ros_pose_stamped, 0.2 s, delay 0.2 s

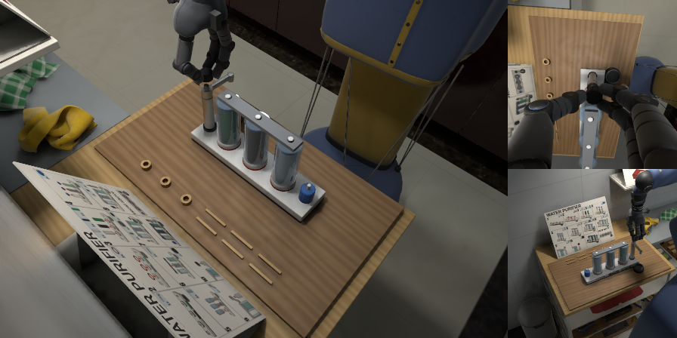R 612 -219 220, 1 1 -100, -100 8 -1, 17, tips 0 -20 175, 15 20 177, -15 19 177. Camera 1069 230 760, -48 -32 -82, -60 80 4
pose: {position: {x: 0.6125, y: -0.2188, z: 0.2203}, orientation: {x: -0.677, y: 0.736, z: 0.001, w: 0.005}}
gripper: {position: 0.0175}
thumb: {thumb_x: 0.0000, thumb_y: -0.0205, thumb_z: 0.1753}
index: {index_x: 0.0152, index_y: 0.0203, index_z: 0.1774}
middle: {middle_x: -0.0152, middle_y: 0.0187, middle_z: 0.1774}

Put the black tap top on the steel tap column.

pose: {position: {x: 0.6124, y: -0.2202, z: 0.2141}, orientation: {x: -0.677, y: 0.736, z: 0.001, w: 0.003}}
gripper: {position: 0.0027}
thumb: {thumb_x: 0.0000, thumb_y: 0.0011, thumb_z: 0.1658}
index: {index_x: 0.0152, index_y: 0.0029, index_z: 0.1709}
middle: {middle_x: -0.0152, middle_y: 0.0023, middle_z: 0.1711}
